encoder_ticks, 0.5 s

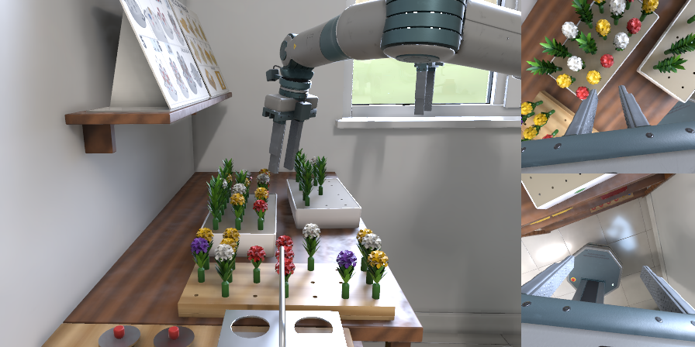R joints 107 28 -82 128 -69 93 -78, 412 -77 301, 0 0 -100, 0 -100 0, 128. L joints 106 59 -107 101 92 -75 26, 642 382 196, 20 -6 -98, -27 -96 0, 41. Torso joints 657. Base. Camera 201 1231 401, 49 -84 -23, -86 -50 -1
3268,2369,1112,3508,1267,3104,1156,128,3259,2719,830,3201,3097,1199,2342,41,657,0,0,2048

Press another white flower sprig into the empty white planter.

3269,2369,1112,3507,1268,3105,1156,128,3264,2843,820,3119,3117,1189,2128,41,657,0,0,2048
